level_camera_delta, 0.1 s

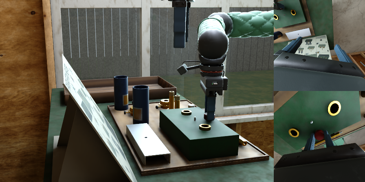R 215 301 905, 0 100 1, 5 -1 100, 31. L 90 55 650, 0 100 0, -20 0 -98, 110. Camera 388, 0 24 97, 100 1 0

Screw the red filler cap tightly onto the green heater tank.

R501503501500555499490 L500500500500500500500
